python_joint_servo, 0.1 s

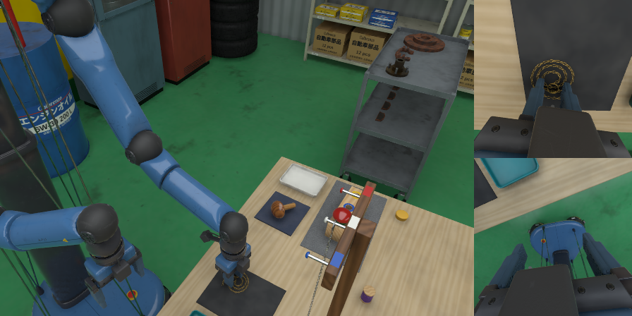R joints -28 14 100 0 -114 28, 460 -17 182, 0 0 -100, 0 -100 0, 94. L joints 4 26 52 0 -78 -4, 577 248 18, 0 0 -100, 0 -100 0, 30. Torso joints 787. Base. Camera 956 -189 958, -49 58 -65, 75 66 1
right.servo_j([-0.482, 0.248, 1.746, 0.000, -1.993, 0.482])
right.gripper.move(0.094)
left.servo_j([0.064, 0.460, 0.905, -0.003, -1.361, -0.063])
left.gripper.move(0.030)
torso.move(0.787)
base.move(0.000, 0.000, 0.000)

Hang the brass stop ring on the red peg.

right.servo_j([-0.481, 0.249, 1.744, 0.000, -1.993, 0.481])
left.servo_j([0.064, 0.463, 0.897, -0.003, -1.356, -0.063])
left.gripper.move(0.023)
